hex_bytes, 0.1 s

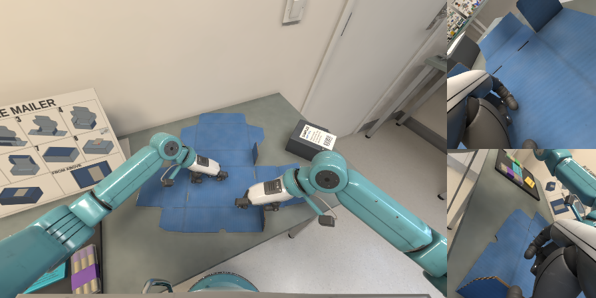R 89 511 191, -9 100 1, -99 -9 5, 27, tips 16 19 106, 16 78 108, 6 44 74. L -48 583 313, 0 100 1, -99 0 -10, 30, tips 16 -16 107, 16 -78 107, 6 -44 74. Base. Head 0 52. Camera 582, 0 79 62, 100 0 0

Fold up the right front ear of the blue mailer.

809878840800800800B46800800800800800800800800800800800800800800800A5E8008008007F380F800800800800800800800800800
